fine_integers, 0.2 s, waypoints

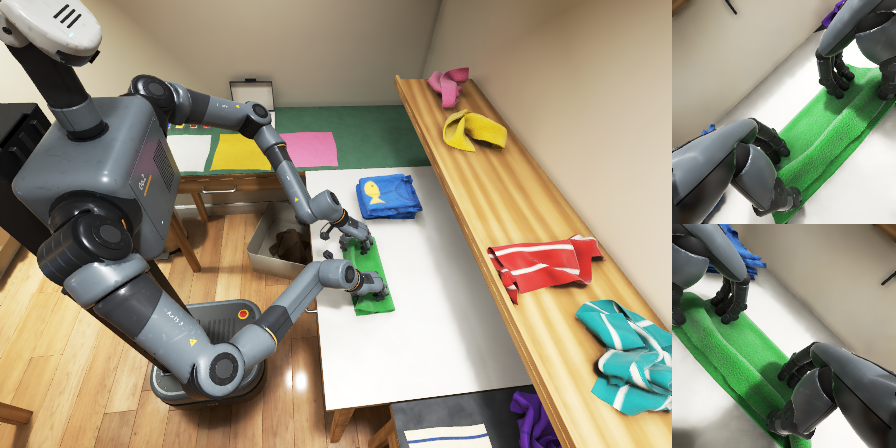R 613 -124 823, 0 0 -100, 98 20 0, 43, tips 17 17 124, 26 77 125, 6 77 125, -15 77 121. L 609 42 823, -1 0 -100, -98 18 1, 44, tips 17 -17 123, 26 -77 124, 6 -77 125, -15 -77 121. Base. Camera 413 -574 1721, 13 63 -77, 99 -14 5
61281,-12423,82346,19876,24309,69,4346,1685,1700,12366,2626,7691,12496,560,7699,12475,-1527,7696,12105,60858,4151,82313,20105,-24089,-77,4365,1681,-1668,12334,2627,-7676,12445,560,-7691,12452,-1529,-7714,12094,0,0,0

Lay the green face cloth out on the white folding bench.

61401,-12425,82226,19908,24300,57,7291,1685,-1,12266,2726,9091,12396,560,9399,12375,-1613,8741,12103,60989,4156,82202,20100,-24085,-88,7280,1684,-243,12332,2827,-9276,12444,560,-9391,12452,-1612,-8826,12092,-3,0,4
